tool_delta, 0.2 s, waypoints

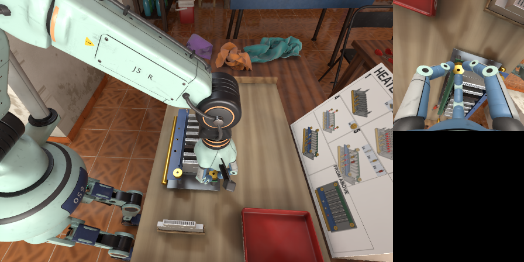R 30 472 243, 1 100 0, -96 1 28, 19, tips 0 -17 146, 15 8 146, -15 9 146. Base. Camera 566, -3 77 64, 100 3 0

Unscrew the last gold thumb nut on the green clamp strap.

R499500498500500500485t500506497i492496496m507496496 B500500500
